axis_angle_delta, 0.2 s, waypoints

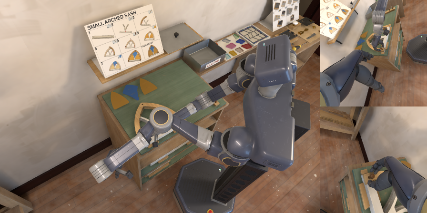R 514 97 72, -1 -2 -100, 98 18 -2, 26, tips 15 26 125, 24 67 125, 6 68 126, -10 41 62, -22 40 57. L 521 342 279, -1 0 -100, -9 100 0, 96, tips 15 12 123, 21 -106 124, 4 -106 125, -13 -107 122, -28 -104 102. Base. Camera 249 655 1314, 17 -55 -81, -93 -35 4

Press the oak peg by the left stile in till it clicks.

right position: 0.0 0.0 0.0; gripper: 2.6; thumb: 0.0 0.0 0.0; index: 0.0 0.0 0.0; middle: 0.0 0.0 0.0; ring: 0.0 0.0 0.4; little: 0.1 0.0 0.2
left position: 0.0 0.0 0.0; rotation: 0.99 0.14 -0.06 0.1
base: 0.0 0.0 0.0
